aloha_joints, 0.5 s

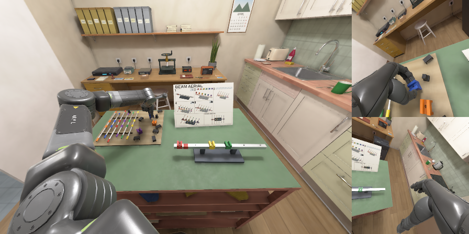R joints 131 28 -72 80 -92 109 -128, 445 -129 519, 0 0 -100, 100 0 0, 96, tips 15 -12 123, 21 106 124, 4 106 125, -13 107 122, -28 104 102. L joints 106 72 -122 79 60 -62 81, 490 614 65, 0 0 -100, -47 -88 0, 22, tips 15 -29 124, 24 -66 125, 7 -66 125, -10 -40 59, -21 -39 53. Torso joints 308. Base. Head 38 36. Camera 76 57 553, 62 50 -61, 62 -79 -2
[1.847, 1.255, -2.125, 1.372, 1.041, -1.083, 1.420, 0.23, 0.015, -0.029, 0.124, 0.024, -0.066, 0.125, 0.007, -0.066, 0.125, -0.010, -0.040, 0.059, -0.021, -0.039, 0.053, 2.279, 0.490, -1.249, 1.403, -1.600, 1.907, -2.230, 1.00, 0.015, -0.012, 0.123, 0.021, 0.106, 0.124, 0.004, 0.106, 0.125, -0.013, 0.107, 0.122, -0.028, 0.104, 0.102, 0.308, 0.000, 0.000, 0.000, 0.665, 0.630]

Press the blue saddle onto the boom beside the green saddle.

[1.979, 1.308, -2.024, 1.579, 1.078, -1.176, 1.168, 0.07, 0.017, -0.045, 0.119, 0.023, -0.058, 0.123, 0.006, -0.057, 0.122, -0.010, -0.041, 0.057, -0.021, -0.041, 0.051, 2.278, 0.491, -1.250, 1.405, -1.600, 1.906, -2.229, 1.00, 0.015, -0.012, 0.123, 0.021, 0.106, 0.124, 0.004, 0.106, 0.125, -0.013, 0.107, 0.122, -0.028, 0.104, 0.102, 0.309, 0.000, 0.000, 0.000, 0.665, 0.629]
